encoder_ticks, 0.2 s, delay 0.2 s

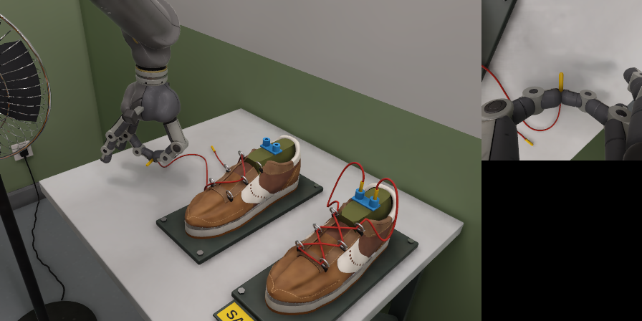R joints 15 35 23 95 -30 65 -107, 620 31 64, -6 4 -100, -20 98 5, 0, tips 0 -12 158, 30 95 176, 0 7 161, -30 96 176. Torso joints 684. Camera 36 -491 551, 74 40 -54, 48 -87 3
2222,2445,2313,3134,1701,2792,827,0,0,-12,158,30,95,176,0,7,161,-30,96,176,684

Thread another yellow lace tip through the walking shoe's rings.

2214,2432,2293,3126,1728,2807,919,0,0,0,151,30,95,176,0,-12,148,-30,95,176,684
